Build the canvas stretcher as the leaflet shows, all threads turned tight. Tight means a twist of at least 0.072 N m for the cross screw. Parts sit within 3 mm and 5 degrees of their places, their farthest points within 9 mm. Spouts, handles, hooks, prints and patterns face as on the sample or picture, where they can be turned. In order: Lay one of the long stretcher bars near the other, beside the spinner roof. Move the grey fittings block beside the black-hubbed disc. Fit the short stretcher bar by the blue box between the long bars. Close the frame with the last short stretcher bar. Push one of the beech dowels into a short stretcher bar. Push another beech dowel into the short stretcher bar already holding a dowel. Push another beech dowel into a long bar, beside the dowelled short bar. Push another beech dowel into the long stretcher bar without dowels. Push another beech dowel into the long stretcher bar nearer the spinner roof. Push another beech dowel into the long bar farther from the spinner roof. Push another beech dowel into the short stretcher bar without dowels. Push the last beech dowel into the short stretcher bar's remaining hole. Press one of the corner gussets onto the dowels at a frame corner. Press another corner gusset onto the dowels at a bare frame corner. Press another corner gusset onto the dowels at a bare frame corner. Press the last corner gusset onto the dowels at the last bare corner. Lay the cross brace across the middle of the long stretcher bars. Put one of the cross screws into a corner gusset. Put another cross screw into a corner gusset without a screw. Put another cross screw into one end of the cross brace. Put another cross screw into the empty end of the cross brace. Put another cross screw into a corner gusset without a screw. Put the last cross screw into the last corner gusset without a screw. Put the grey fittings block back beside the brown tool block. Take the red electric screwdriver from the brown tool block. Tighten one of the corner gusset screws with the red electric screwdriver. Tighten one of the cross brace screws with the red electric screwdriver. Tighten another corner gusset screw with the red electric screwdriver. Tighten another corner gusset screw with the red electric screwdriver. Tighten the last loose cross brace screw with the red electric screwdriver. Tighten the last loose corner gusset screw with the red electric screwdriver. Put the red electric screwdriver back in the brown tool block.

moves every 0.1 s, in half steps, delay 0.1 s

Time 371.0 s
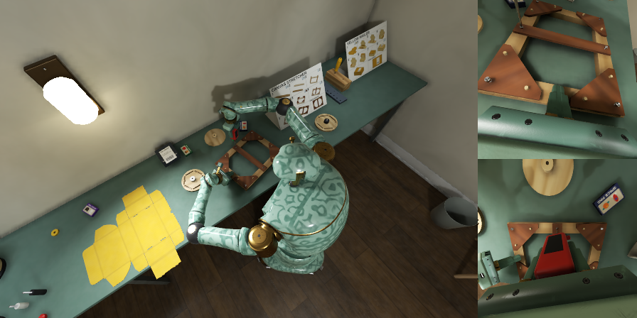C559 R467765448501600501551498586042e538715452 L460801401551566555572502431000e428750300

hold
hold
hold
R498518502
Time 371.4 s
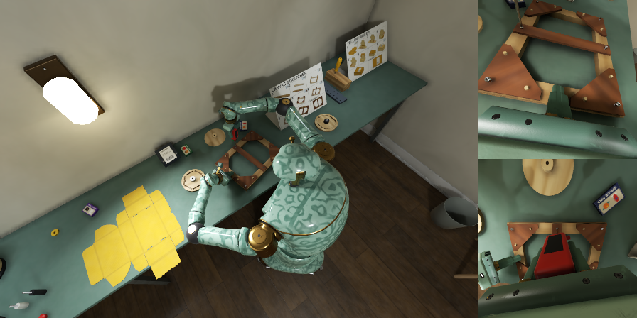C559 R467765448501600501551498586042e538715452 L460801401551566555572502431000e428750300

hold
R500518502
hold
hold
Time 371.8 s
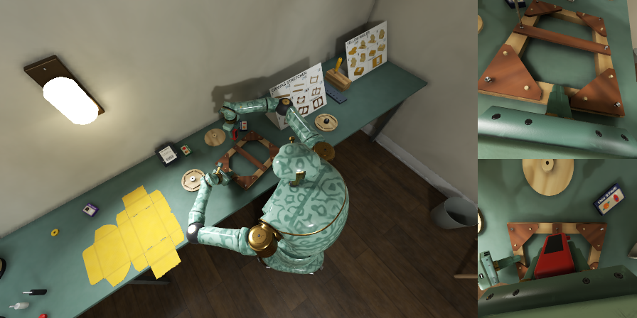C559 R467766448501600501551498586042e538715452 L460801401551566555572502431000e428750300

R498518502500502500500
R498500502500500500500 L498500502500500500500
hold
R500500502 L500500500
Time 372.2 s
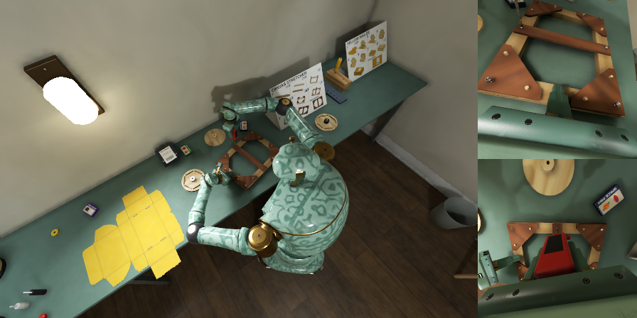C559 R466766449502600501549498587042e538715451 L460801401551566555572502431000e428750300

hold
hold
R500500500500498502500 L500504500
R500500500500494502500 L500506500
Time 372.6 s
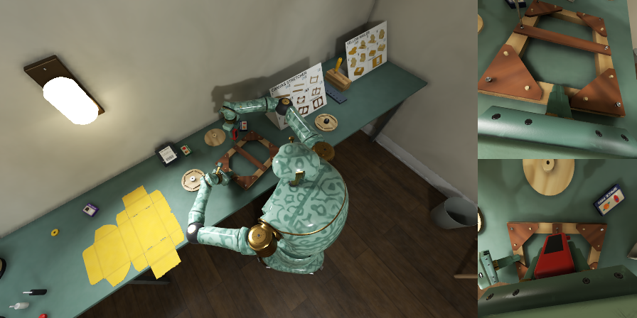C559 R467766449502600501550499587042e538715452 L460801401551566555572502431000e428750300

R500498500
R500496500
R500492500
R500488500
hold
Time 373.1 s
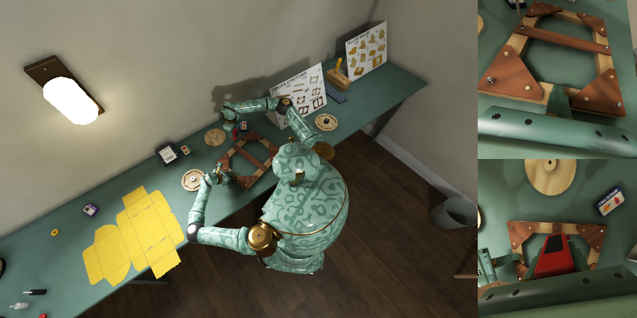C559 R467766449501600501547499588042e538715452 L460801401551566555572502431000e428750300

hold
hold
hold
hold
R500498500502494502500
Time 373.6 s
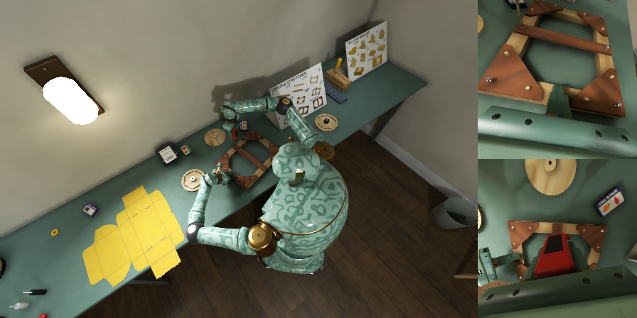C559 R467765449501600500547499588042e538714452 L460801401551566555572502431000e428750300

R500504500502490502500
hold
R500500500
R500494500
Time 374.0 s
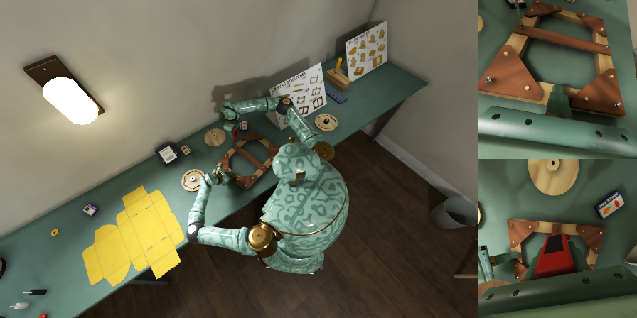C559 R467765449501600501543499590042e539715452 L460801401551566555572502431000e428750300

R500490500
hold
hold
hold
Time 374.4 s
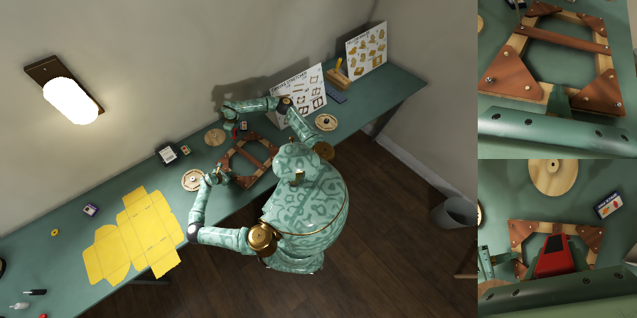C559 R467764449501600501544498590042e539714452 L460801401551566555572502431000e428750300

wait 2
R495484493
R487470484
R467472463 L502506498
R449482444
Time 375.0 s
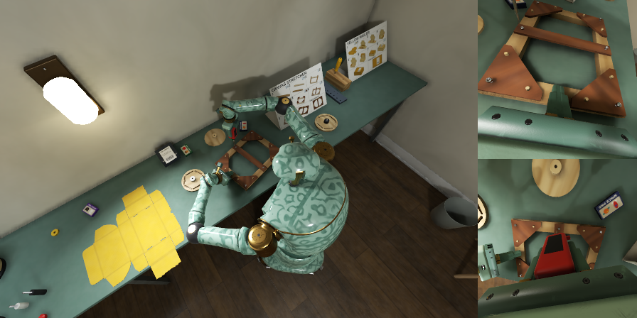C559 R465761447501600501544499590042e537712451 L460801401551566555572502431000e428750300

R437490432
R434492427
R434494427
R437496430
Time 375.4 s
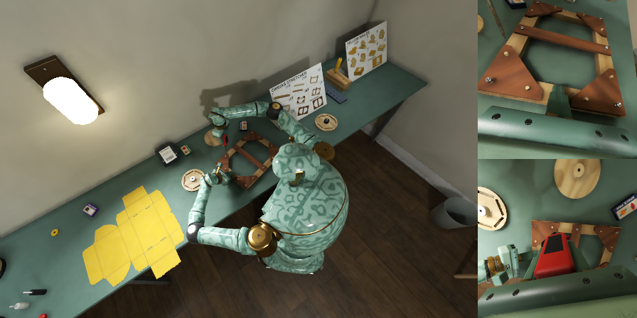C559 R451759433501600502544498590042e525711441 L460801401551566555572502431000e428750300

R447496441
R457496451
R470496467
R482498479
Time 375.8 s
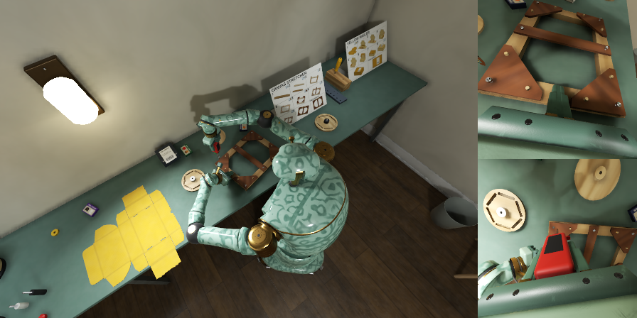C559 R440759421501600502544498590042e513711428 L460801401551566555572502431000e428750300

R492498491
hold
hold
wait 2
R503506504498500500500
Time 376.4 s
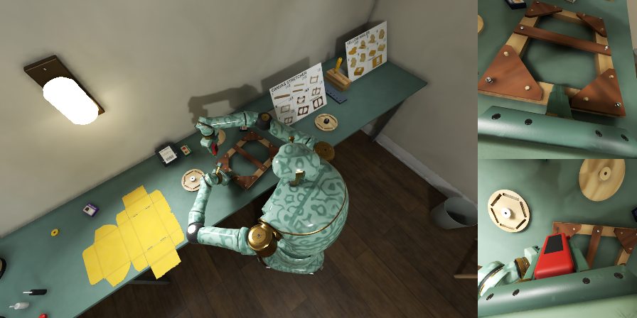C559 R439759420500600502544498590042e510711425 L460801401551566555572502431000e428750300

R503516506
R503520506
R502516502
hold
